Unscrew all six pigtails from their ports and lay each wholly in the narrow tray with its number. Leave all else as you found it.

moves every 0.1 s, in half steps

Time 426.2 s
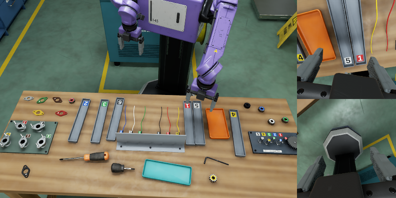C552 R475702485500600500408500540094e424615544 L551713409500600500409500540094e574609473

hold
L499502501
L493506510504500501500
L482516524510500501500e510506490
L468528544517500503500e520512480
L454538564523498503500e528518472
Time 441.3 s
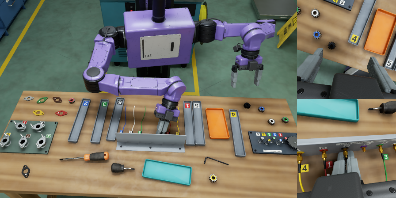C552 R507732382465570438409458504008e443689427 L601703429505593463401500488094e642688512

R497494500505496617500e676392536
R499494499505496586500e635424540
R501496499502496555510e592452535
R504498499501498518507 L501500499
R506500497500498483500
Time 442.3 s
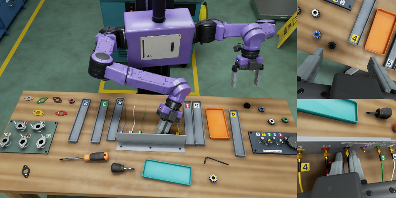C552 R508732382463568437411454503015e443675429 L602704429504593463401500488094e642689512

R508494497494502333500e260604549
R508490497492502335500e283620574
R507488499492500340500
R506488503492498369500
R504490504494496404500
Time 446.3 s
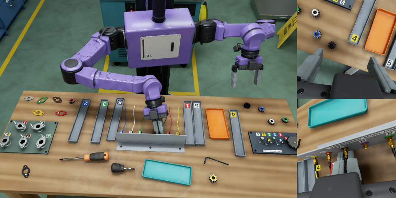C552 R509732382512576436402520505009e420685433 L601704430505593463401500488094e642689512

R489498500505494663500e729416474
R490494499505494657500e729440499
R493494499505494646500e711468518
R496494499505496612500
R499496499503496574500
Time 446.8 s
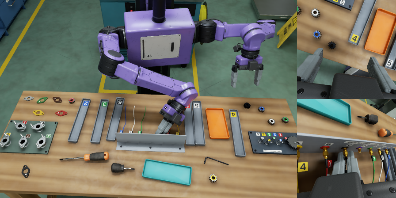C552 R506731382442553438431428504008e461672431 L601704429505593463401500488094e642689512

R500498497503496540500
R503498497501496518500
hold
R504500499
hold
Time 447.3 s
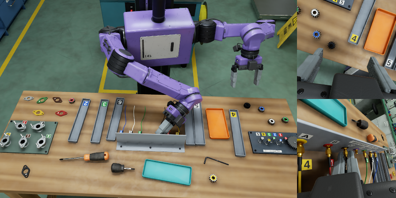C552 R506731382434543438444417502008e468673433 L601704429505593463401500488094e642689512

hold
R506500497499498487510
R507500499498498467507e456502487
R508502497497498432500
R510502499497500398500e353516475
R507504499495500368500e305536481
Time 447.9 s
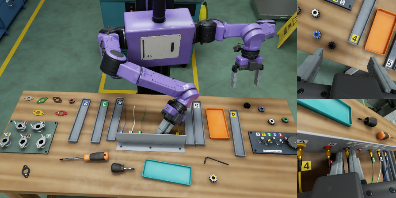C552 R508731382448558437424435502015e457673430 L602704429504593463401500488094e642689512

R507500499495502349500 L497498500
R507498499495502340500e265586524
R510492499494500339500
R511492500492500340500
R508490500491500347500e324620593
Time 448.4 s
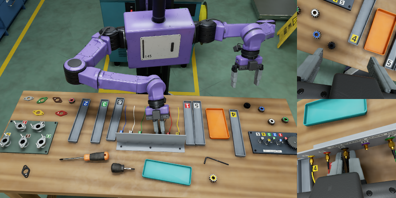C552 R509732381521573435405530504015e416687434 L601704429505593463401500488094e642689512

R507492501494498373500e370606585
R504494504495496405500
R503496506497496441500
R503498503498498470486
R500500503499498504500
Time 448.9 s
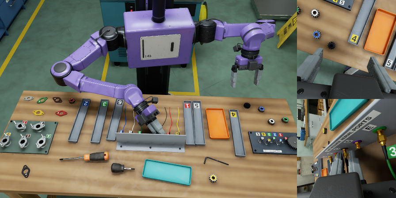C552 R510731381559546434440580502009e399702446 L601704429505593463401500488094e642689512

R496502501500500540500
R494504500502500583500
R492504500503500622500
R489504500505498648500e665384413
R489502500506496661500e701382426
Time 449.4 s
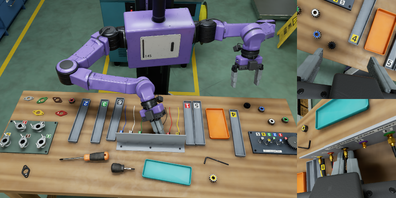C552 R509731382527571435408539505009e413689435 L601704430505593463401500487094e642689512

R489500500506494667500e726398448
R492498500506494667500e740416476
R490496499505494663500e735446502
R493494499506494650500e715474522
R496494499506496616500
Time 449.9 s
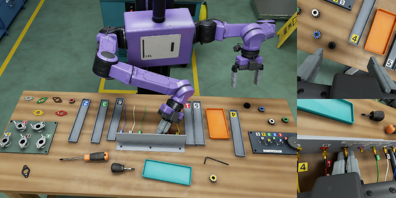C552 R507731382448559438423436504008e457673430 L601704429505593463401500488094e642689512

R499496499505496575510
R503498497502496527507
R504500499500496486500e482504493
R507506499498498439500
R510504499497500398500e353514472
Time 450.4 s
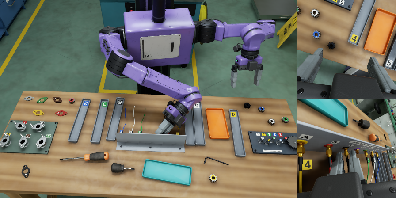C552 R507731382438548438438422502015e465673432 L601704429505593463401500488094e642689512

R510500499495500366500e303530477
R510498499495500346500e271558492
R510496499494500336500e258584519
R508492497492502332500e265606549
R510490499494500333500e283620574
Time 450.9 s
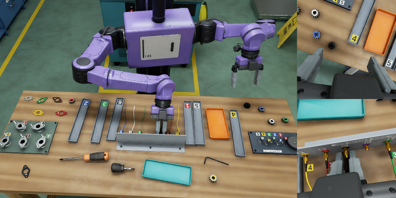C552 R509732381503577436400507504015e425683431 L601704429505593463401500488094e642689512

R508488500492500340500
R506490503492498369500
R504492504494498404500
R503496506496496439500
R503498503497498469485
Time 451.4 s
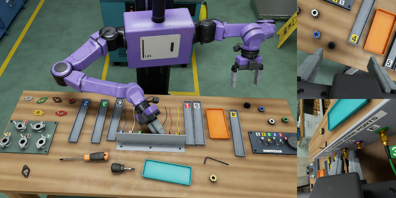C552 R510731381557549434437577503015e400701445 L601703429505593463401500488094e642689512

R499500501500498503500
R497500500502500538500
R493502499503500585500e568434443 Le500500500
R490502499503500622500
R489502500505498648500
